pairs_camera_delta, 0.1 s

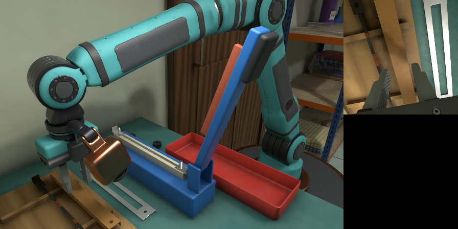R -203 143 571, 1 90 44, 68 -33 66, 35. Camera 442, 0 -90 -43

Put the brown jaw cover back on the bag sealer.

position x=+4 y=+22 z=+7 rotation rx=-0.2 ry=+0.1 rz=-0.2
